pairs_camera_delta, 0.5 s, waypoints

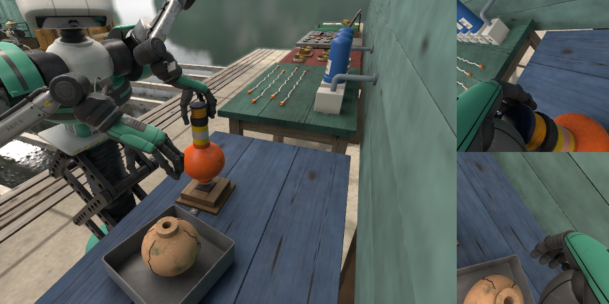R -159 40 561, 4 85 53, 100 -7 4, 80, tips 15 -1 124, 21 95 126, 3 94 126, -12 95 121, -27 94 107. L -86 -104 759, 4 85 53, -85 31 -43, 66, tips 15 -7 125, 21 -87 126, 4 -87 126, -13 -88 121, -27 -88 109. Base. Camera 1335, -3 -85 -53

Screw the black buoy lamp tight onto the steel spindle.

R: position x=+0 y=+0 z=+0 thumb thumb_x=+0 thumb_y=+0 thumb_z=+0 index index_x=+0 index_y=+0 index_z=+0 middle middle_x=+0 middle_y=+0 middle_z=+0 ring ring_x=+0 ring_y=-1 ring_z=+0 little little_x=+0 little_y=+2 little_z=+0 | L: position x=+1 y=-1 z=+2 rotation rx=-1.6 ry=-46.8 rz=-29.0 grip=-20 thumb thumb_x=+0 thumb_y=-11 thumb_z=+0 index index_x=+0 index_y=+11 index_z=+0 middle middle_x=+0 middle_y=+12 middle_z=+0 ring ring_x=+0 ring_y=+12 ring_z=+0 little little_x=+0 little_y=+9 little_z=+0 | base forward=+0 left=+0 turn_left=+0.0
